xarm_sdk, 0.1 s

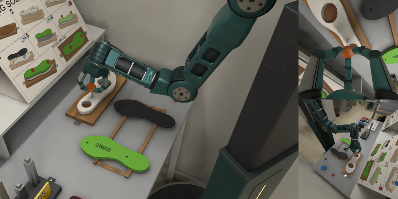R 448 249 117, 20 13 -97, -85 52 -10, 29, tips 0 -26 152, 19 11 152, -18 11 152. Base. Camera -366 593 934, 57 -43 -71, -54 -84 8
arm.set_servo_cartesian([448.4, 249.2, 117.3, -174.1, 12.3, -120.3])
arm.set_gripper_position(169)
arm.move_thumb(0.0, -26.1, 152.2)
arm.move_index(18.8, 10.8, 151.8)
arm.move_middle(-18.4, 10.6, 152.5)
base.move(0.0, 0.0, 0.0)

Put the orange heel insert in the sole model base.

arm.set_servo_cartesian([445.5, 267.1, 104.8, -177.9, 4.0, -117.9])
arm.set_gripper_position(84)
arm.move_thumb(0.0, -11.5, 146.1)
arm.move_index(0.9, 0.5, 142.4)
arm.move_middle(0.3, 0.1, 142.2)
base.move(-0.1, 0.0, 0.0)
